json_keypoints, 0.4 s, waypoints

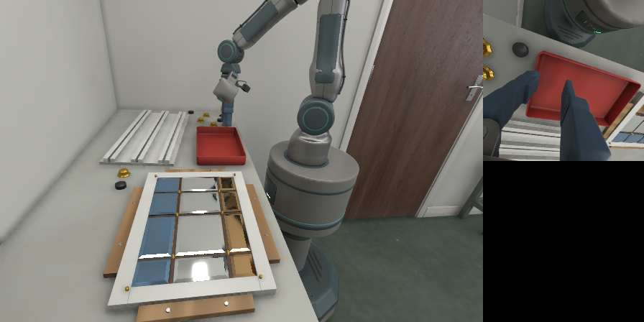R 334 -98 73, 2 15 -99, -4 99 15, 42. Base. Camera 440 808 405, -17 -86 -48, -99 15 8
{"arm": {"points": [331.7, -116.0, 191.4, 335.1, -128.3, 68.2, 332.6, -67.1, 77.6]}, "base": [0.0, 0.0, 0.000]}

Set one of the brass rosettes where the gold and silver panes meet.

{"arm": {"points": [321.5, -267.3, 165.2, 320.9, -270.5, 41.3, 349.7, -217.5, 55.2]}, "base": [0.1, 0.0, 0.000]}
